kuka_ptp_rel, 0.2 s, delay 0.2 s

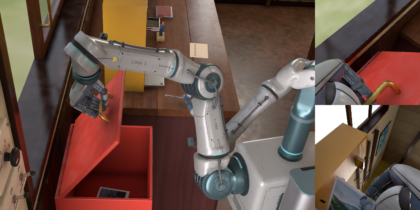R joints 123 -5 67 119 -33 134 -105, 460 167 71, 90 16 -41, 41 5 91, 0, tips 19 51 117, 21 61 122, 6 56 118, -12 72 120, -28 74 108. L joints 155 0 -107 75 105 -150 36, 211 503 299, 0 -57 -82, -47 -72 50, 0, tips 17 -37 119, 22 -52 120, 5 -43 121, -12 -48 120, -27 -50 106. Torso joints 595. Camera -698 621 1038, 75 -22 -63, -25 -97 5

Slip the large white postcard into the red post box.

R: PTP_REL {A1 0.36, A2 1.60, A3 0.66, A4 2.58, A5 -2.46, A6 -3.72, A7 2.33}
